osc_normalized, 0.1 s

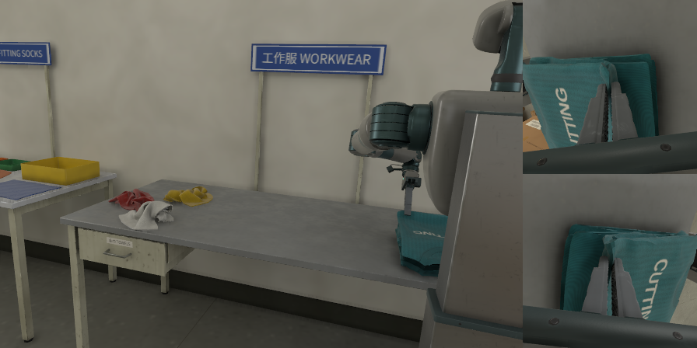R 614 -102 919, -52 0 -85, -85 -1 52, 6. L 613 108 918, -52 0 -85, 85 1 -52, 6. Base. Camera -936 291 1375, 94 28 -22, 30 -95 5

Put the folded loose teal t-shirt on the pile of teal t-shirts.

[0.019, 0.000, -0.017, -0.007, 0.007, 0.000, 0.93, 0.017, -0.003, -0.015, -0.002, 0.003, 0.001, 0.93, 0.000, 0.000, 0.000]
